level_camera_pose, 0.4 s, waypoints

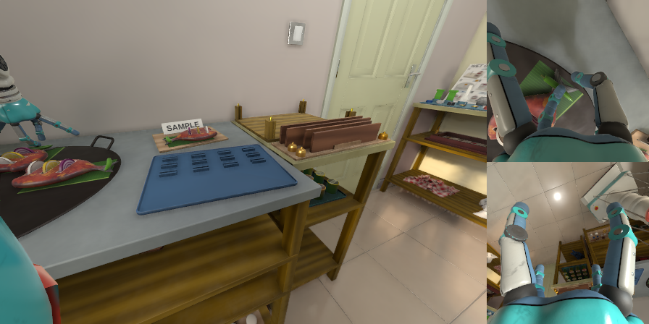R 434 -91 -163, 0 100 0, -77 0 64, 126, tips 0 -73 123, 72 0 123, 0 72 123, -72 0 123. L -621 188 515, -9 97 23, -36 -25 90, 17, tips 0 16 123, 96 0 109, 0 -15 123, -96 0 108. Base. Head 40 27. Camera 222, 0 45 89, 100 0 0
R609477209500600500423500564126t500500500i500500500m500500500r500500500 L345547379491597523464475590017t500500500i500500500m500500500r500500500 B500500500 E500500

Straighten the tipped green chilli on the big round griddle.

L345547379491597523464475590020m500497501
